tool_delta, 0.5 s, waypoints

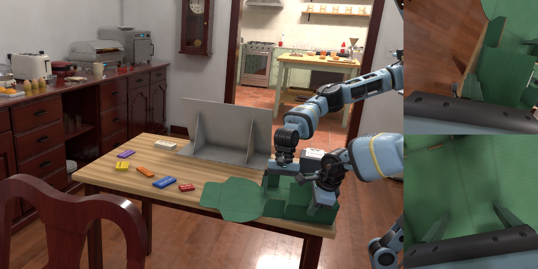R 324 603 1168, -3 98 -21, -99 0 15, 100. L 372 556 968, -12 94 32, 13 -30 94, 0. Base. Camera 619, 2 32 95, 100 -5 0

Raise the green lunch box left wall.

R497499511501500500501 L510462454520500503501 B500500500
